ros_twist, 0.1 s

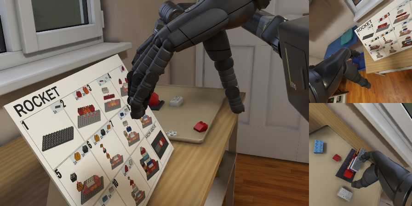R 536 -350 141, -11 2 -99, 98 -19 -12, 81, tips 15 -1 125, 24 95 125, 6 95 126, -10 40 66, -21 39 59. L 398 423 280, 0 0 -100, -100 0 0, 96, tips 15 12 123, 21 -106 124, 4 -106 125, -13 -107 122, -28 -104 102. Base. Camera 400 788 406, 10 -94 -32, -99 -10 -3

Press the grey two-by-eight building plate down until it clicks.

right_twist: {linear: {x: -0.021, y: 0.001, z: -0.075}, angular: {x: 0.00, y: 0.00, z: 0.00}}
right_gripper: {position: 0.082}
right_thumb: {thumb_x: 0.000, thumb_y: 0.000, thumb_z: 0.000}
right_index: {index_x: 0.000, index_y: 0.000, index_z: 0.000}
right_middle: {middle_x: 0.000, middle_y: 0.000, middle_z: 0.000}
right_ring: {ring_x: 0.000, ring_y: 0.000, ring_z: 0.000}
right_little: {little_x: 0.000, little_y: 0.000, little_z: 0.000}
left_twist: {linear: {x: 0.004, y: -0.003, z: -0.001}, angular: {x: 0.00, y: 0.00, z: 0.00}}
left_gripper: {position: 0.096}
left_thumb: {thumb_x: 0.000, thumb_y: 0.000, thumb_z: 0.000}
left_index: {index_x: 0.000, index_y: 0.000, index_z: 0.000}
left_middle: {middle_x: 0.000, middle_y: 0.000, middle_z: 0.000}
left_ring: {ring_x: 0.000, ring_y: 0.000, ring_z: 0.000}
left_little: {little_x: 0.000, little_y: 0.000, little_z: 0.000}
cmd_vel: {linear: {x: 0.000, y: 0.000}, angular: {z: 0.00}}
